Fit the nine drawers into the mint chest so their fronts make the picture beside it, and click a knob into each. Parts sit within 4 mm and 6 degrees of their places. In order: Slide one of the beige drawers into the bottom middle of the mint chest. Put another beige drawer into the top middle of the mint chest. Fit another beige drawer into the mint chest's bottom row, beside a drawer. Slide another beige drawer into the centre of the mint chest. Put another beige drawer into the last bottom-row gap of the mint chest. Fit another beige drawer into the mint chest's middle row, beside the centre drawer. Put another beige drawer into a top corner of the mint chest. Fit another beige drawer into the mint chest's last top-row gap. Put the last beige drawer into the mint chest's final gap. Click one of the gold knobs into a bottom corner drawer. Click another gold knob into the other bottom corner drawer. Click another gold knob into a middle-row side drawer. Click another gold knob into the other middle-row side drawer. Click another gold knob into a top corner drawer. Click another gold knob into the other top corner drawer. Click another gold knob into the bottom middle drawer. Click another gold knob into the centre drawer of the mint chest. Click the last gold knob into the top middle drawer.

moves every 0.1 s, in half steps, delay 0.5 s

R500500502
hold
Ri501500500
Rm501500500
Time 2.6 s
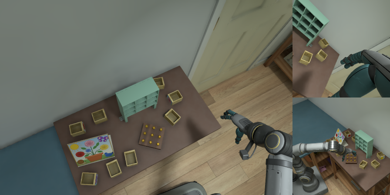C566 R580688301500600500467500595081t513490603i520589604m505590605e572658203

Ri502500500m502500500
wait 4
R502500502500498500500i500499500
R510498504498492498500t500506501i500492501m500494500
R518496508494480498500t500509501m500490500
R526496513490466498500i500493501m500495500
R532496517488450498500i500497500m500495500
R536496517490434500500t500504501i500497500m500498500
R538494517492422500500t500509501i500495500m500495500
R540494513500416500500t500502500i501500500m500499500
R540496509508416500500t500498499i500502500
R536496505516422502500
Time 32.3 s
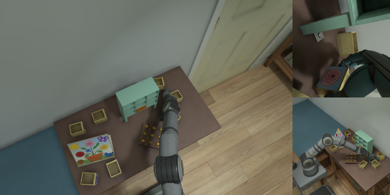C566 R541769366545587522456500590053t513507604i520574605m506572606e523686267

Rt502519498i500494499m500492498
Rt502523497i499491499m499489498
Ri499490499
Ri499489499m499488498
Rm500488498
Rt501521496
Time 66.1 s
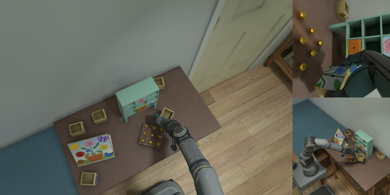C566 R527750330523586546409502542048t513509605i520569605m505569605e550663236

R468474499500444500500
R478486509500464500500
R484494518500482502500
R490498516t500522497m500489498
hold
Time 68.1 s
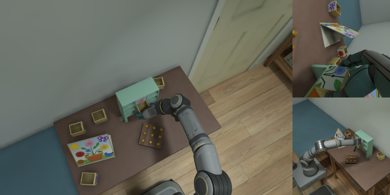C566 R505736336477586546411501454048t513509605i520569605m505569605e553674254

hold
hold
Rt500497500i500503500m500504500
Rt500496500i500504500m500506500
Ri500504500m500504500
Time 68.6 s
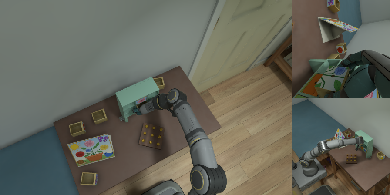C566 R502736341477586546411501454052t513506605i520570605m505570606e552678259

Rt500499500
R502498498t500498500i500502500m500502500
R506498488t500499500i500502500
R515498476
R519500466
R523500465
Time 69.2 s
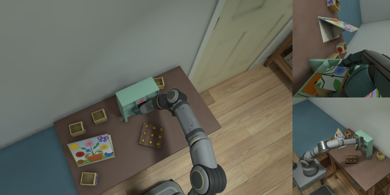C566 R502736341477586546411501454059t513503605i520575605m505575606e552678259

R527502477498500500500
R532506495496500500500
R530506517
R523506531496500500500
R507504538
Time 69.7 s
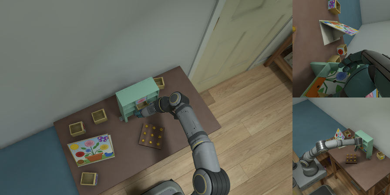C566 R504736336477585547411501454062t513502605i520577605m505577606e553675256

R491502538
R485500534
R487500528
R490500520
R494500512
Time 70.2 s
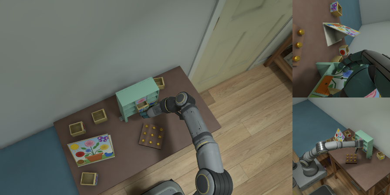C566 R510737337477586545411500454062t513502605i520577605m505577606e555676255

hold
hold
hold
R504500492t500497500i500503500m499503500
R508498482m499504499
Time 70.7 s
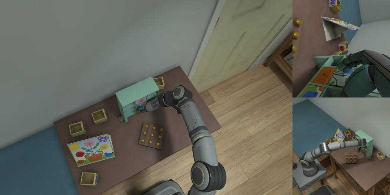C566 R508737344477587544411500454062t513502605i520577605m505577606e553681261

R509498470498506500500
R503500464496514498500m500501500
R481502454490526494500
R455506443486538492500
R425514436480550488500
R405522438476556485500
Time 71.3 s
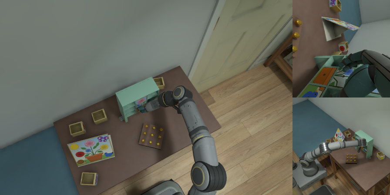C566 R508737343477587545411500455066t513500605i520579605m505579605e553680260

R397526452476558487500
R399526468478556489500
R404526484480554494500
R410526496484554498500
R416526506486554502500
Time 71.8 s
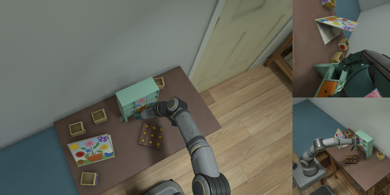C566 R503738332490590541403501474068t513499605i520579605m505580605e550670250

R420524514488556504500
R424524520490558508500
R425524526492560510500
R425524534494562514500
R427524540494564516500
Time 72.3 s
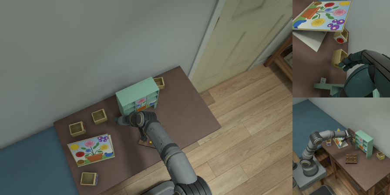C566 R482744325512596525402508515068t513499605i520579605m505580605e535666247

R427524544494566518500
R431524548494564518500
R437522549494560518500
R447522543496552516500
R463520533498542514500
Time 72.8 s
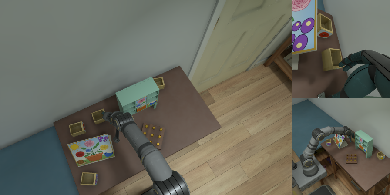C566 R465750329514598511417506555068t513499605i520579605m505580605e520671251

R478516521498532510500
R490510512
R496504506500508504500
hold
hold
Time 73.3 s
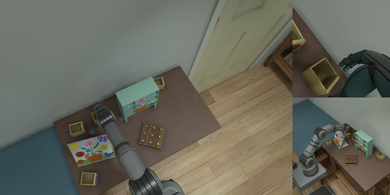C566 R450755339505600501450501586068t513499605i520579605m505580605e503682254

hold
hold
hold
R504498500
hold
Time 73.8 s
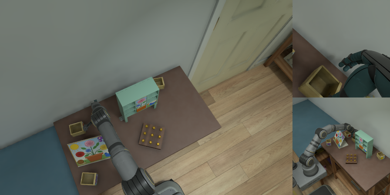C566 R447758342500600500463500593068t513499605i520579605m505580605e498687254

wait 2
R502524500
R502546500498502498500t500502500i500498500m500498500
R502562500t500504500i500495500m500495500
R500556500t500504500
R500538500t500504500i500495500m500495500
Rt500504500i500495500m500495500
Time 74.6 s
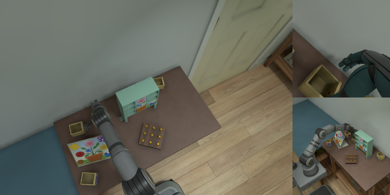C566 R447757342500600500463500593068t513499605i520579605m505580605e499687254

Rt500504500i500495500m500495500
R502500500t500504500i500495500m500495500
Rt500504500i500495500m500495500
Rt499500500i500499500m500495500
Rt500503500i500499500m500499500
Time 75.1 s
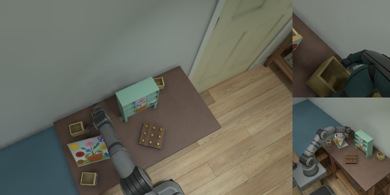C566 R447768341501600499463501593060t513503605i520575605m505575605e497691256

R500496500t501512500i499495500m500496499
R502482500t501521498i499491499m500493498
R502462500t501522497i499490499m500491498
R508434496500502502500t501521497i499489499m500489498
R518414488500506502500t501521497i499488499
R535394473500510502500
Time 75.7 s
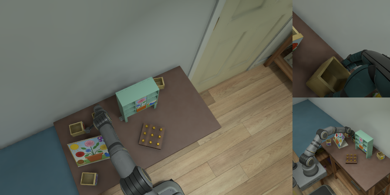C566 R447769341501600499463501593051t513505605i520569605m505569606e496691256

R551384457502514502500
R567382446502518502500
R577388436500520504500
R586402428500524504500
R592420426500526504500
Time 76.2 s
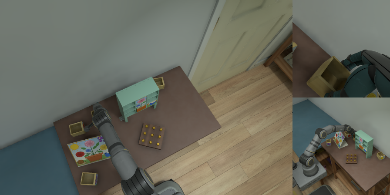C566 R448759341500600500464500593048t513508605i520569606m505569605e498686254

R592456432498528500500
R585498444496528498500
R575552460494528494500
R565594473496526494500
R552626485496522494500
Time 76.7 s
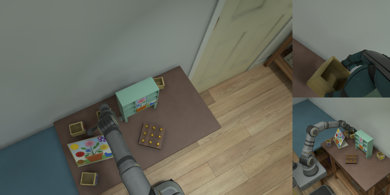C566 R462735329497600501477498597048t513508605i520568606m505569605e509668238

R538638495498516496500
R524630499498512498500
R516614500
R508588500500504500500
R504566502
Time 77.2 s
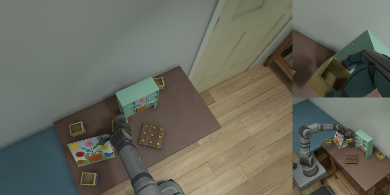C566 R479737317499600500498500600048t513508605i520568606m505569605e518661227

R502538502
hold
R502504500
hold
hold
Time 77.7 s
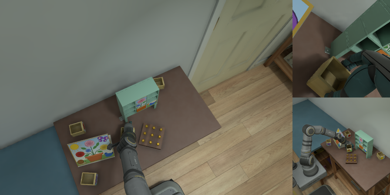C566 R485764317500600499506501600048t513508605i520568606m505569605e505668232

hold
hold
R498500500
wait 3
Rt501516498i500492499m500492498
Rt500505500i500497500m500497500
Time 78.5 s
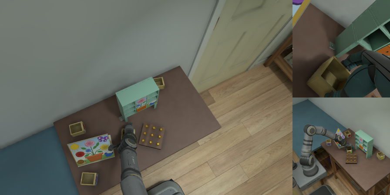C566 R485769317500600499506501600048t513508605i520568606m505569605e502670234

Rt500499500i500501500m500501500
Rt500499500i500502500
Rt500499500i500502500m500502500
Rt500498500i500502500m500502500
R502500502t500497500i500503500m500504500
Rm500503500
Ri500504500m500504500
R504500500500500508500m500503500
R506500500502500516500t500499500i500503500
R510500500501500526500
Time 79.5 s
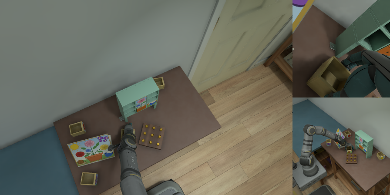C566 R485769317500600499506501600053t513505605i520571606m505571606e502670234

R512500500501500532500
R514500500501500534500
R514500500501500536500
R514500498503500536500
R514500500503500536500
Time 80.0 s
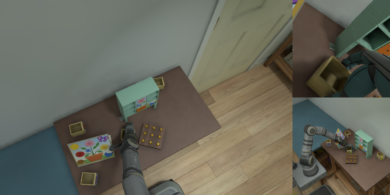C566 R485769317495600500506501600060t513503605i520576606m505576606e503669234

R514500500503500540500
R514502500503500544500
R516502498503500546500
R514504498501498544500t500502500i500499500m500497500
R512504498501498536500t500504500i500497500m500495500
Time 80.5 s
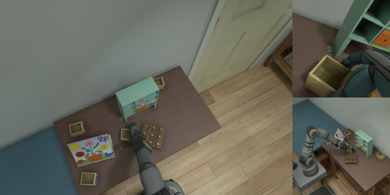C566 R487769316469595501506501600061t513502605i520576606m505576606e515666240

R508502500501500528500
R506502500500500516500t500504500i500497500m500495500
R504500500500500508500t500504500i500497500m500495500
R502500500i500496500m500495500
Rt500499500m500500499
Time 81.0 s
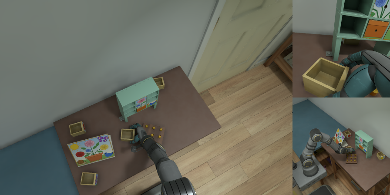C566 R489769316441581503506500600060t513503605i520576606m505575606e527667247

Ri500496500
Ri500496500
Rt500499500i500496500
Rt500507500i500498500m500497500
Rt501516499i499495499m500493499
Rt501523498i499492499m500490499
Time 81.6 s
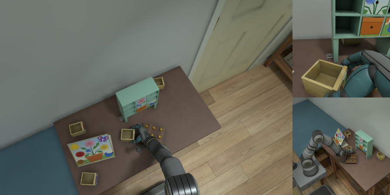C566 R490769316433574503505500600051t513507605i520571606m505569606e529668250

Ri499491499
Rt501521497i499489499m500489498
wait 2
R500486500
R500474500500502500500
R502470500500508500500
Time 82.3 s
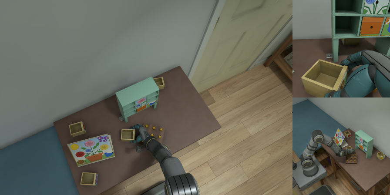C566 R490769316433574503505500600048t513508605i520568606m506568605e529668250

R502476500500516500500
R504480502500524500500
R506482502500530500500
R508480504500534500500
R510482502498534498500
R510480502500534498500
R508480502500532498500
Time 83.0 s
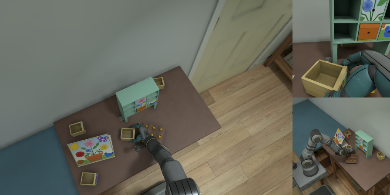C566 R490765316433574506509500600048t512508605i520568606m506568605e529666246

R508482502500530500500
R508482504500528500500
R508482504500528500500
R506482502500528500500
R506482502500528500500
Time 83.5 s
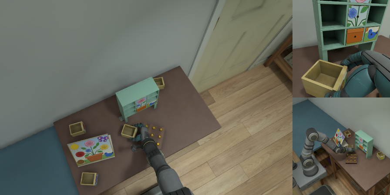C566 R492761317437575522533500594048t512508605i520568606m506568605e526663239

R508484502500528500500
R508482502502528502500
R508482502502530502500
R508480500502532502500
R508480500502534502500
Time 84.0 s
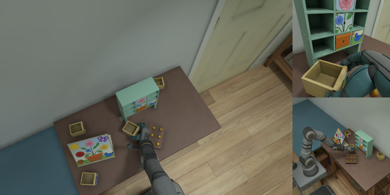C566 R493757318444575535553500585048t512508605i520568606m506568605e523661233

R508480500502538502500
R506480502500540504500
R504484502500538502500
R500488506500532502500
R496494512500522500500
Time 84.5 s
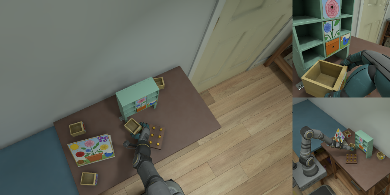C566 R495753319452574547570500572048t512508605i520568606m506568605e522661230

R492498520500514500500
R492500516
R496500510
Rt502521497
hold
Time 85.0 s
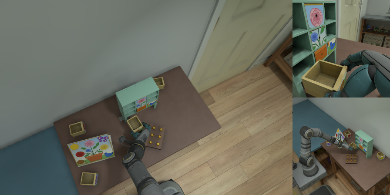C566 R496749319466573559587500550048t512508605i520568606m506568605e520661229

hold
R498496510498500500500
R494494518496500500500
R491494526
R487498530
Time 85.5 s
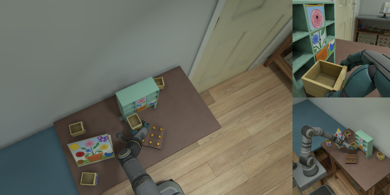C566 R495749322469573561590500545048t512508605i520568606m506568605e517662231

R485500532
R483500536
R483500536
R483500536t501516498i500492499m499491498
R487500528t500505500i500497500m500497500
R491500522t500499500i500501500m500501500
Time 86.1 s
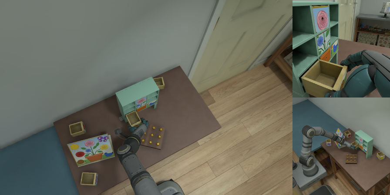C566 R494748325469574560590501544048t513508605i520568606m506568605e516663233

R496498514t500499500
Ri500501500m500501500
hold
hold
R500500500t500498500i500504500m500503500
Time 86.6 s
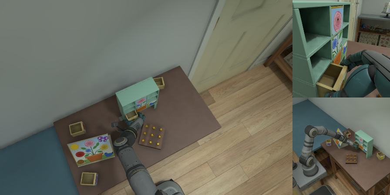C566 R490748333470574560590501544048t513507605i520568606m505568605e512666238

Rt501496500i500505500m500505500
hold
Rt500499500i500503500m500503500
R502500498t500499500i500503500m500503500
R506498488
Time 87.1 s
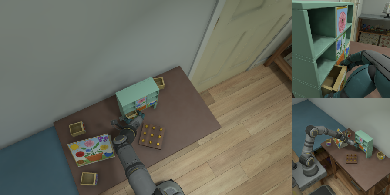C566 R490748334469574560590501545052t512506605i520570606m505570605e511667239

R511498474
R515500464
R517500460
R503504464
R487508472
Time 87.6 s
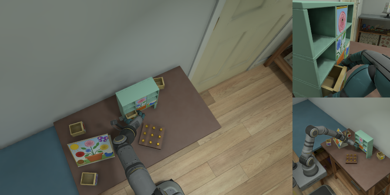C566 R489748334469574560590501545060t513502605i520575606m505575605e511667239

R470512487500500498500
R464512501
R466508517
R473504527
R483502530
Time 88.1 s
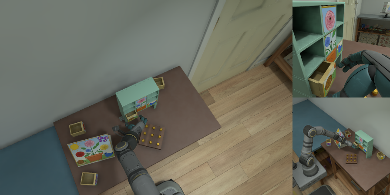C566 R492748327469574560589501545062t513502605i520577606m505577605e514664235

R487500528
R492498520
R494498512
R498500506
hold
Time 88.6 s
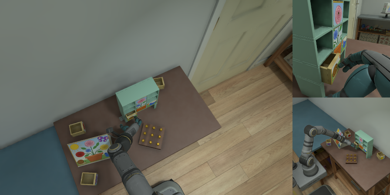C566 R485750327470574560590500544063t513502605i520577606m505577605e510667237

hold
R506500490t500497500i501503500m500503500
R511498476
R515488462498496498500
R511474456494490496500
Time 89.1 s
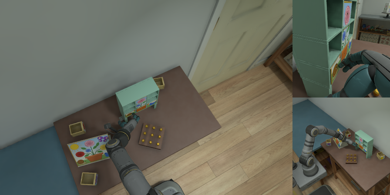C566 R483750331470574560590500545063t513502605i520577606m505577605e509668239

R493450458488478492500
R473432461484470488500
R449422473482466482500
R428424482483464478500
R408438494481462472500
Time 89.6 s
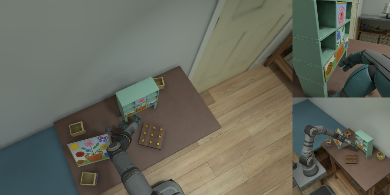C566 R485749327470575559589500546068t513499605i520580606m506579605e510667237

R392456502481458468500
R382478511479450466500
R378498515479444468500
R380516519479438470500
R384530519481432474500
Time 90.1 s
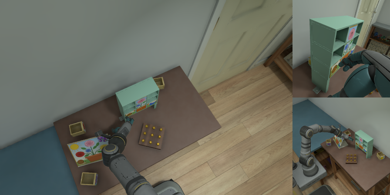C566 R475735320468584543576496565068t513499605i520580606m506579605e518661229

R387542521485428476500
R392552520487426478500
R396562518491428478500e451576555
R404568516494432480500
R418572510498440482500
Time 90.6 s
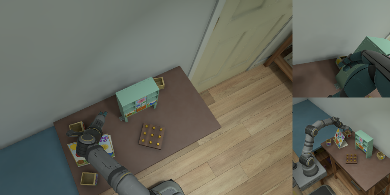C566 R450733321479596517544494590068t513499605i521580606m506579605e509667238

R436572507500450484500
R458566503502464486500
R476554501502478490500
R490534500502488496500
hold
